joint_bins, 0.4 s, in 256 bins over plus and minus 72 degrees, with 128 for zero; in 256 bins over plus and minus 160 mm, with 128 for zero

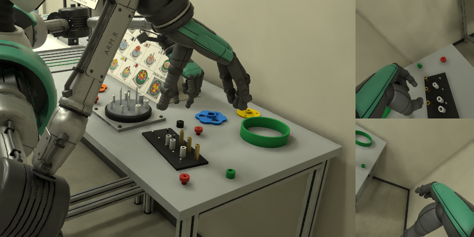R joints 20 81 45 116 91 -111 21, 343 -415 1214, 0 0 -100, 100 0 0, 96, tips 15 -12 123, 21 106 124, 4 106 125, -13 107 122, -28 104 102. L joints 92 50 -78 104 99 -60 -10, 503 73 1000, -4 -7 -100, -47 88 -4, 15, tips 15 -26 124, 15 -68 125, 7 -44 74, -10 -40 66, -21 -39 60. Torso joints 237. Base. Camera 88 -1000 1469, 32 85 -41, 94 -32 7

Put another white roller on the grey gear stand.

128 128 128 128 128 128 128 255 128 128 128 128 128 128 128 128 128 128 128 128 128 128 128 136 113 120 122 132 127 119 41 128 128 128 128 128 128 128 128 128 128 128 128 128 128 128 128 128 128 128
